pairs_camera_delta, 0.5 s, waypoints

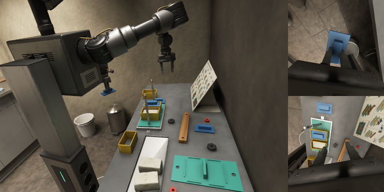R 160 -169 1129, 13 89 44, 97 -20 11, 60. L -301 -52 1371, 13 89 44, 61 28 -74, 25. Base. Camera 1486, -13 -89 -44

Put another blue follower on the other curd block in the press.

R: position x=+2 y=+1 z=-4 rotation rx=+0.4 ry=-0.1 rz=-0.1 | L: position x=+2 y=-1 z=-4 rotation rx=+0.2 ry=+0.5 rz=+0.3 grip=-9 | base forward=+0 left=+0 turn_left=-11.8
